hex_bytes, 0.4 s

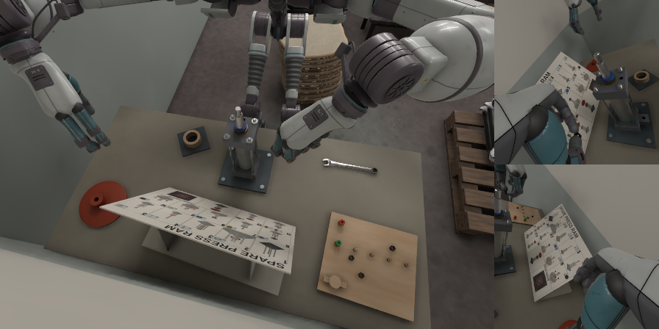R -390 485 349, 0 100 0, 47 0 -88, 87, tips 21 4 153, 34 111 155, 10 111 155. L 83 541 291, 0 100 0, 92 0 39, 0, tips 24 -43 134, 28 -70 136, 9 -55 81. Base. Camera 789, -5 90 44, 100 6 0

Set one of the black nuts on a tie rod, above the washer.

800800800800800800458800800800800800800800800800B7F70A52B7FE8139CCFF7800800800800800800800800800800800800
